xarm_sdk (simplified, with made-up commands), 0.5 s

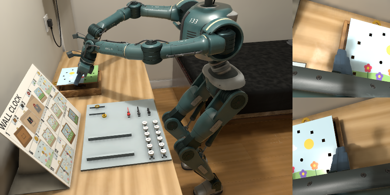R 678 -196 84, 51 -1 -86, -7 -100 -3, 0. L 696 21 84, 50 -7 -86, -10 -100 2, 0. Base. Camera 584 1227 690, -16 -84 -52, -98 21 -3
right.set_servo_cartesian([677.8, -196.3, 83.7, -178.2, -30.3, -4.8])
right.set_gripper_position(0)
left.set_servo_cartesian([695.7, 21.3, 83.9, 178.4, -30.6, -4.7])
left.set_gripper_position(0)
base.move(0.0, 0.0, 0.0)

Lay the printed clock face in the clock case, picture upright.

right.set_servo_cartesian([677.7, -191.9, 76.1, -177.5, -31.1, -4.6])
right.set_gripper_position(2)
left.set_servo_cartesian([693.6, 15.5, 75.8, 177.8, -31.6, -4.9])
base.move(0.1, 0.3, 0.0)
